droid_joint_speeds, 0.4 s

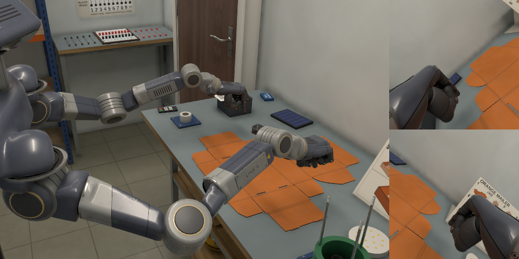R joints 27 78 -63 52 52 -42 13, 788 -205 133, 40 7 -91, 90 15 41, 0, tips 21 44 80, 17 48 125, 6 43 74, -10 40 66, -22 39 60. L joints 22 72 -46 51 41 -48 6, 790 196 132, 40 -7 -91, -90 16 -41, 0, tips 21 -44 81, 17 -48 125, 6 -43 74, -10 -40 66, -22 -38 60. Torso joints 452. Base. Camera 117 -898 727, 36 81 -47, 91 -40 0

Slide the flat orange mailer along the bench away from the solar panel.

[0.00, -0.01, -0.01, 0.01, 0.00, 0.01, 0.01, 1.00, 0.000, 0.000, 0.000, 0.000, 0.000, 0.000, 0.000, 0.000, 0.000, 0.000, 0.000, 0.000, 0.000, 0.000, 0.000, 0.00, -0.01, 0.01, 0.00, -0.01, 0.01, -0.01, 1.00, 0.000, 0.000, 0.000, 0.000, 0.000, 0.000, 0.000, 0.000, 0.000, 0.000, 0.000, 0.000, 0.000, 0.000, 0.000, -0.089, 0.000, 0.000, 0.000]
